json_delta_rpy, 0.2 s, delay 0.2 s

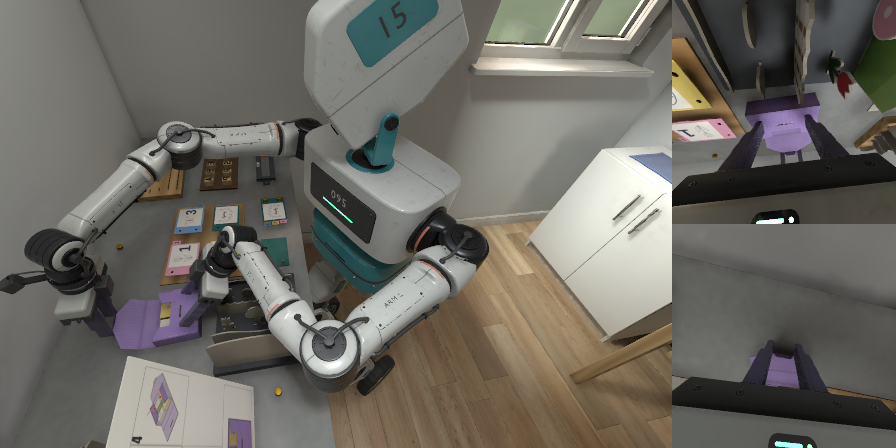R 643 -202 868, 10 -5 -99, -42 -91 0, 38. L 488 -132 869, 53 -24 -81, 42 91 0, 76. Base. Camera 493 339 1569, -49 -48 -72, -76 65 9

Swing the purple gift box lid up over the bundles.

{"right": {"position": {"x": -19.1, "y": 8.7, "z": 5.9}, "rotation": {"roll": 1.2, "pitch": 2.4, "yaw": -0.1}}}
